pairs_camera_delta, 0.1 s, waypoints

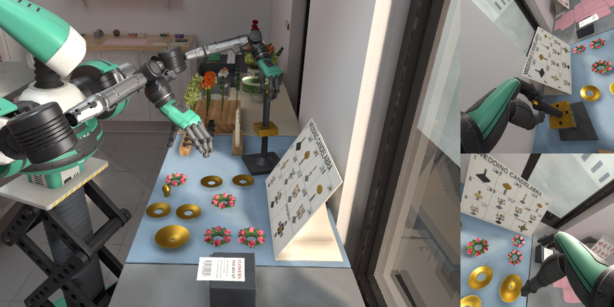R -113 -19 1005, -1 89 46, 94 16 -29, 96, tips 15 -12 123, 21 106 124, 4 106 125, -13 107 122, -28 104 102. L 142 -217 1379, 2 90 43, -52 -36 77, 21, tips 14 -29 124, 24 -68 126, 6 -63 125, -10 -42 56, -22 -42 51. Base. Camera 743, 1 -89 -46

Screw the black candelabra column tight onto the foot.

R: position x=-1 y=-1 z=+0 rotation rx=+0.0 ry=+0.1 rz=-0.1 | L: position x=-3 y=-1 z=+2 rotation rx=+0.2 ry=-29.1 rz=-15.0 grip=+11 thumb thumb_x=+1 thumb_y=+7 thumb_z=+0 index index_x=+0 index_y=-6 index_z=-1 middle middle_x=+0 middle_y=-10 middle_z=+0 ring ring_x=+0 ring_y=+2 ring_z=+2 little little_x=+0 little_y=+1 little_z=+3 | base forward=+0 left=+0 turn_left=+0.0
